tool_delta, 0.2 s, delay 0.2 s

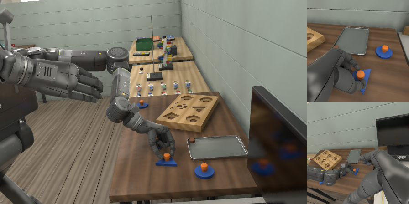R -206 204 634, 4 63 77, 100 2 -7, 96, tips 15 -12 123, 21 106 124, 4 106 125, -13 107 122, -28 104 102. L 3 525 804, 27 83 -50, -88 0 -47, 16, tips 15 -26 125, 15 -69 126, 7 -44 74, -10 -40 66, -22 -39 59. Camera 1377, -3 38 92, 100 8 0

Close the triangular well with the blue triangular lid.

R500500500 L499499502500500500484t501483496i502517496m500500498r500500497l501500498
